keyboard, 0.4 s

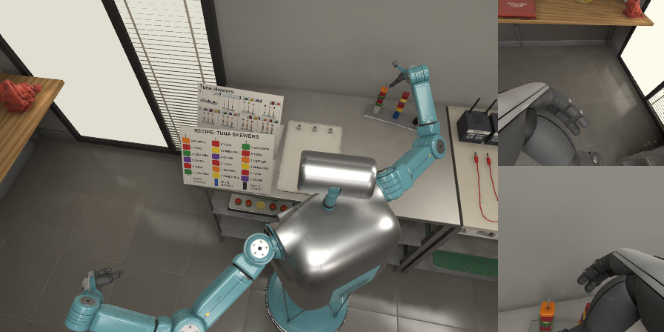R 590 1130 1118, -32 89 33, 75 3 66, 70, tips 15 6 124, 21 91 126, 4 89 125. L -504 1092 287, 41 67 61, 90 -42 -14, 36, tips 15 -21 125, 21 -72 126, 4 -72 125. Base. Camera 1433, -5 85 52, 100 6 0

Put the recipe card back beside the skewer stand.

R> a90 r1 s22 k2 q15 j2 x23 thumb 0 7 0 index 0 -15 0 middle 0 -8 0
